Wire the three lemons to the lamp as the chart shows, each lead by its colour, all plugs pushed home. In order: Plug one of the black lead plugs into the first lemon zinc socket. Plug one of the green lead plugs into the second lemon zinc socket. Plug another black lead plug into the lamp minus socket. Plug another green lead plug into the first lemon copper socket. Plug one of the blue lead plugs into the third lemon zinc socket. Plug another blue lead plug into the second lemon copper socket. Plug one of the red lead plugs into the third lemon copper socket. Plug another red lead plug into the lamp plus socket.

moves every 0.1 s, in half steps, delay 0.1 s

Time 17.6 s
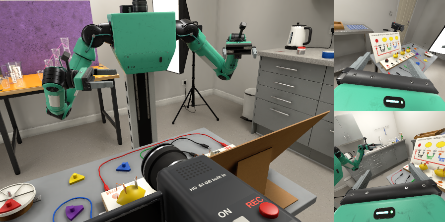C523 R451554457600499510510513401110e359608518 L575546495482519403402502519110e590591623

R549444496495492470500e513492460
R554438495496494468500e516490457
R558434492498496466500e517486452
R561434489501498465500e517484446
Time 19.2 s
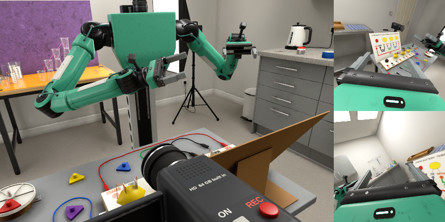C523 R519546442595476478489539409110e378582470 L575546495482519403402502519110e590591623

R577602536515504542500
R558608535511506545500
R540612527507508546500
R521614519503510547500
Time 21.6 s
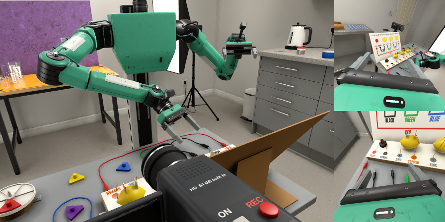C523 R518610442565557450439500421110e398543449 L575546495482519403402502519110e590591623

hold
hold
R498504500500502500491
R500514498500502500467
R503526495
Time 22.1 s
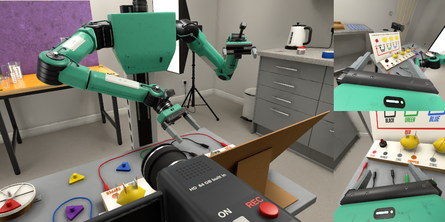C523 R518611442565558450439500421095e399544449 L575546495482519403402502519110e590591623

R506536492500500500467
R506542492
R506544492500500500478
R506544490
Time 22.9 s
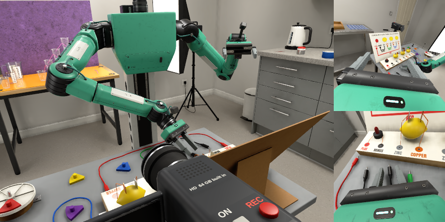C523 R521628438565558450439500421034e404555452 L575546495482519403402502519110e590591623

R500508498
hold
hold
hold
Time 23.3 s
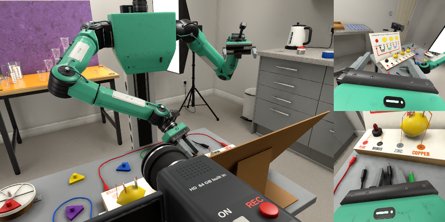C523 R522629438565558450439500421034e404556452 L575546495482518403402502519110e590591623

R498500500500500500466
hold
hold
hold
hold
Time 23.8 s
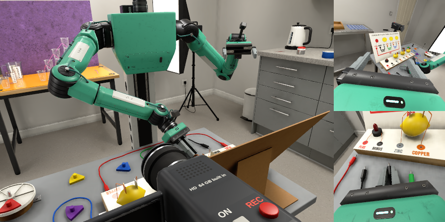C523 R521629438565557450439500421011e404556452 L575546495482518403402502519110e590591623

hold
R500490502
R503476505
R508452506500502500500
R509434510500504502500
R509426510503514505500
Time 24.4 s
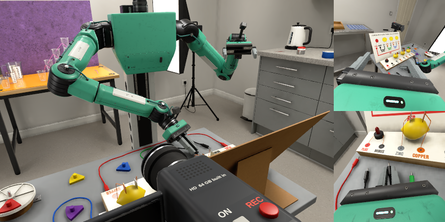C523 R523623438564558449438500422011e405550450 L575546495482519403402502519110e590591623

R505428511508528508500
R497440511516546513500
R489452513522560515500
R485460516527570516500
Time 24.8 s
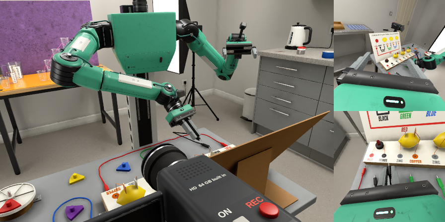C523 R523610440546566441421501439011e415543449 L575546495482518403402502519110e590591623

R482464517531574515500
R482466519532576511500
R483466521533576506500e559502512
R485466524533576502500e549506513
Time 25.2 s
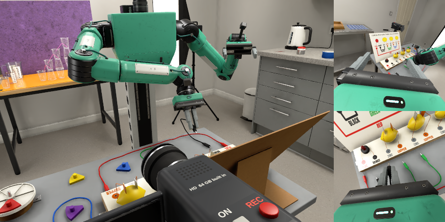C523 R520602444508582443401501487011e429542451 L575546495482519403402502519110e590591623

R486464526534576496500e536512512
R488464528533576492500e526494506
R492464527532574488500e516462498
R496462526529574483500e503464495
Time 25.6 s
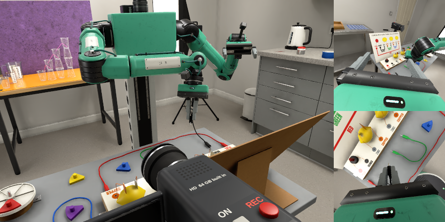C523 R518595449486593467409501541011e434540452 L575546495482519403402502519110e590591623

R496462526528574479500e488472493
R494464526525576475500e475492492
R494462526520576472500e465508492
R491466529517574471500e453524493
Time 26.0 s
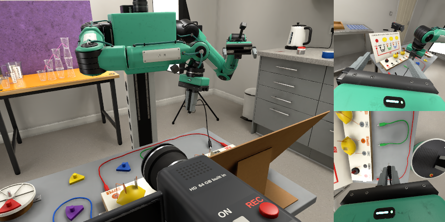C523 R518588454490599492444501583011e429538450 L575546495482519403402502519110e590591623

R488464528513574468500
R486466528508574467500
R486466526504574466500
R485466524500574467500
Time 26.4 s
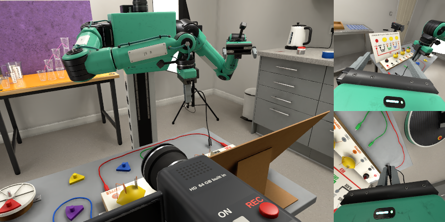C523 R516580460511599500494501600011e417543449 L575546495482518403402502519110e590591623

R485464522496574466500
R483466521490574468500
R482466519486574470500
R483474515485570473500
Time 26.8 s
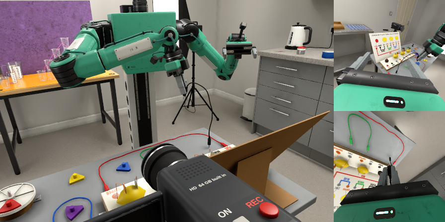C523 R513574464530594483547501588011e410546449 L575546495482518403402502519110e590591623

R484490510484564477500
R488514503484554484500e511514501
R494536491484542487500
R502556475490528492500
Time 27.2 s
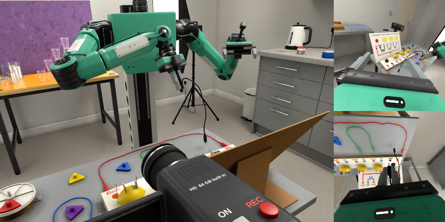C523 R510574466531586459580500560011e412549450 L575546495482518403402502519110e590591623

R510568458493518496500
R519570437495510497500
R528566423498506499500
R531562410
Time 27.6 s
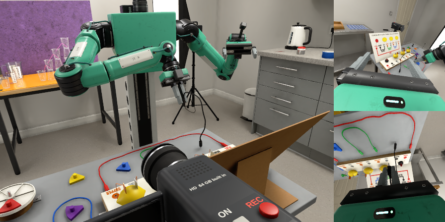C523 R514588455528583451587500550011e412556452 L575546495482519403402502519110e590591623

R534564405
R533562403
R532562407
R531556416
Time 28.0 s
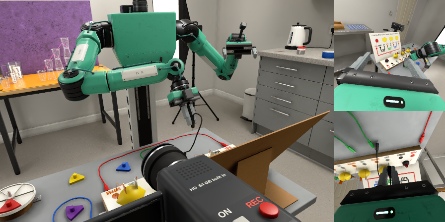C523 R521602435527583451587500549011e414561454 L575546495482519403402502519110e590591623

R526550430
R517540446
R514532464
R507520478
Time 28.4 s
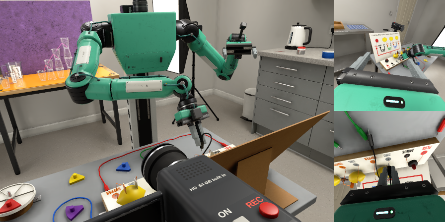C523 R527612422528583451587500549011e419564456 L575546495482519403402502519110e590591623

R503510487
R501502496
hold
hold
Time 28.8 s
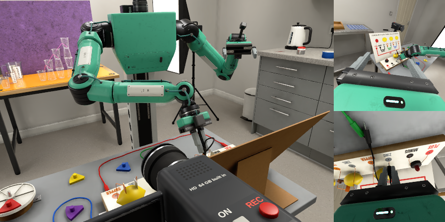C523 R528615419528583451587500550011e420564456 L575546495482519403402502519110e590591623

hold
hold
R496502501500500498500
R497508503
R499510502498500499500
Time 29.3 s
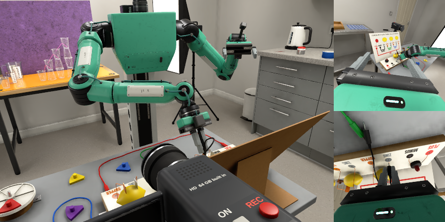C523 R527616419529582451587499549011e419565456 L575546495482519403402502519110e590591623

R498510500
R498508500
R498508500e502500500
R499508502e502498500
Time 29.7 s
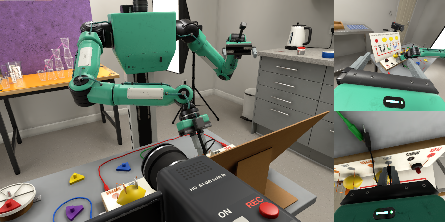C523 R528618419529582450587500550011e419566457 L575546495482519403402502519110e590591623

R499508502
R497510503
R497514503502500500500
R496516501
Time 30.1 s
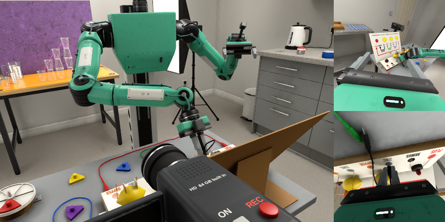C523 R528619419529581450587499550011e419566457 L575546495482518403402502519110e590591623

R497514503
R497516503
R497520503
R496524501
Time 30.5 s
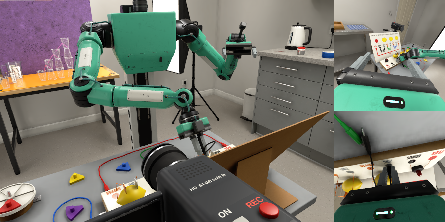C523 R528621419530581449587499550011e419567457 L575546495482518403402502519110e590591623

R496524501
R497520503
hold
hold
R497510503
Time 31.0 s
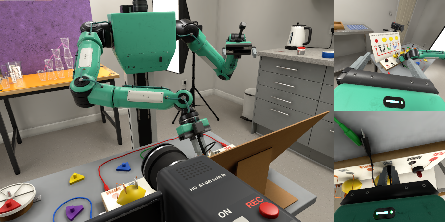C523 R528621419530581449587499550011e419568458 L575546495482518403402502519110e590591623

R499502502502500501521
R499500502
hold
hold
hold
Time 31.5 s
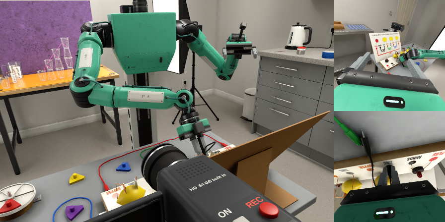C523 R528621419529581449587500550011e420568458 L575546495482519403402502519110e590591623

hold
hold
hold
R496498501
hold
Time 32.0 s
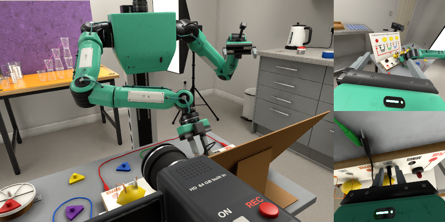C523 R528622419529581450587499550032e420568458 L575546495482519403402502519110e590591623

hold
hold
R497492505
R494484510
R488470517
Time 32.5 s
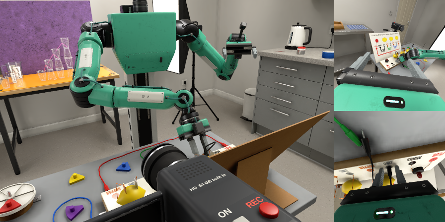C523 R527621420529582450587499550032e419567457 L575546495482519403402502519110e590591623

R484456527
R476438537e478476487
R472428544502500501500e475468484
R469430543509500504500
